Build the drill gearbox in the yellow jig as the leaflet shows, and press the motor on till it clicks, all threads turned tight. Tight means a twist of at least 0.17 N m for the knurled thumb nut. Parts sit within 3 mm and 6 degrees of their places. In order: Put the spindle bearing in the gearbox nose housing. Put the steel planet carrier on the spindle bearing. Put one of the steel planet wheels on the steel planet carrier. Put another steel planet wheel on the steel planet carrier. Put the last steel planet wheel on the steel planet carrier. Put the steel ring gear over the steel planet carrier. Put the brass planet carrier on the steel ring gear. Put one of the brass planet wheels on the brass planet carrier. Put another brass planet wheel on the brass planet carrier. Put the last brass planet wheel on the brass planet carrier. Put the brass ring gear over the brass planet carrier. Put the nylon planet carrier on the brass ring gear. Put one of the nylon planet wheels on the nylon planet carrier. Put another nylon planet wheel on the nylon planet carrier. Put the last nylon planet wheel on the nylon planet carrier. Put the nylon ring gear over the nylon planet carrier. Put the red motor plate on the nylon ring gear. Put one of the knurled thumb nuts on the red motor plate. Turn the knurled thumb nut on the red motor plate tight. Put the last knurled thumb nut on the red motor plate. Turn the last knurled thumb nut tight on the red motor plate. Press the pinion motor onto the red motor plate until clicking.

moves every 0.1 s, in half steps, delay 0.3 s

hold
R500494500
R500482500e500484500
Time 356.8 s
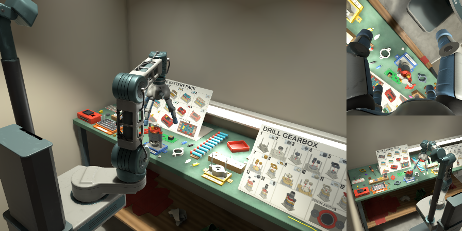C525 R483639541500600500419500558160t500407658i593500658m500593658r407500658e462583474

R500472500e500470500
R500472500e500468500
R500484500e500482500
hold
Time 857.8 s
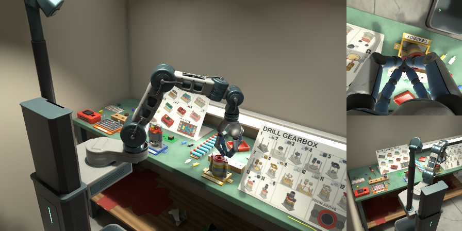C525 R559667507500600500465500594019t500481657i519500657m500519657r480500657e489585511

R498502500
hold
hold
R500502500
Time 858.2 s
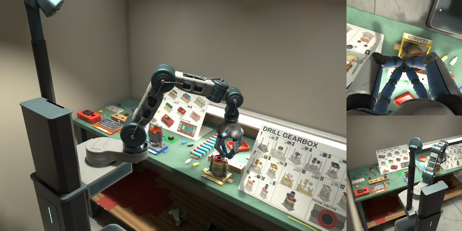C525 R560669508500600500465500594019t500481657i519500657m500519657r480500657e490585511

R500506500
R500510500
R500512500
R500512500
R500512500
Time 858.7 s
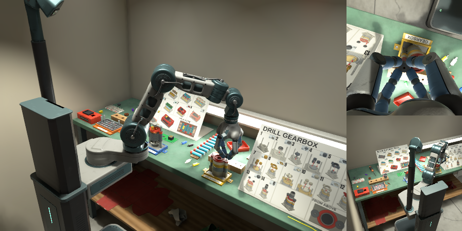C525 R559669507500600500465500594019t500481657i519500657m500519657r480500657e490585511

R500508500
R500506500
hold
hold
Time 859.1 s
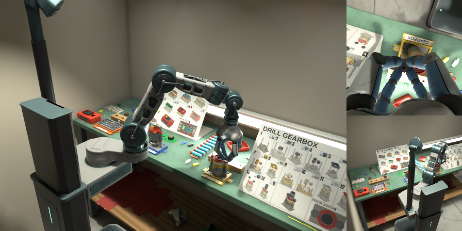C525 R559672507500600500465500594019t500481657i519500657m500519657r480500657e491585511

hold
R500500500500544500500t500508496i488499494m499487494r513499494
R500500500500590500500i488499494m499487494r513499494
R500500500500612500500t500509496i488499494m499487494r513499494
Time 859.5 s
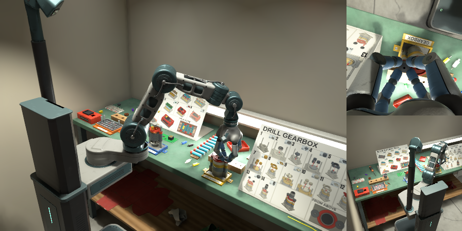C525 R559673508500600500465500594019t500481657i519500657m500520657r480500657e491585511

R500500500500614500500i488499494m499487494r513499494
R500500500500614500500
R500500500500612500500
R500500498500612500500
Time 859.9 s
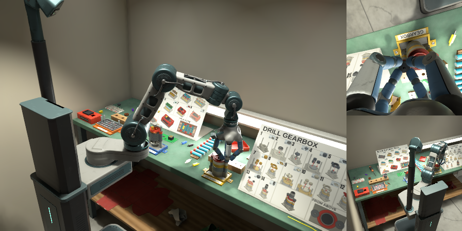C525 R559673508500600500525500597019t500482657i519500657m500520657r480500657e491585513

R500500498500614500500
R500500498500614500500
R500500498500614500500
R500500498500614500500
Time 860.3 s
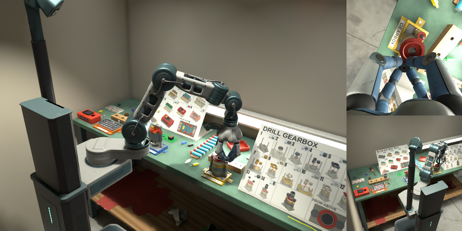C525 R559673508500600500588500548019t500482657i519500657m500520657r480500657e491585516

R500498498500614500500
R500498498500612500500
R500500498500612500500
R500500498500614500500
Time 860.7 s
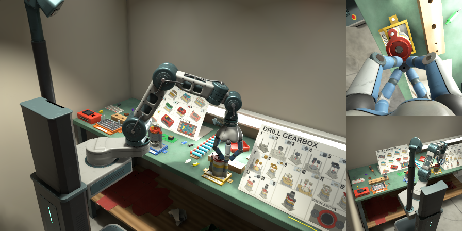C525 R559673508500600500595500468019t500481657i519500657m500520657r480500657e492586519

R498498498500614500500
R498498498500614500500
R498500498500614500500
R498500500500614500500
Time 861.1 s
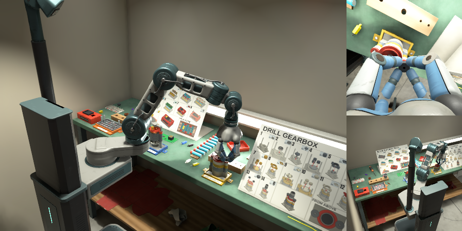C525 R560673508500600500542500409019t500481657i519500657m500520657r480500657e492587522

R498498500500612500500
R498498500500612500500
R500498500500614500500
R500498500500614502500
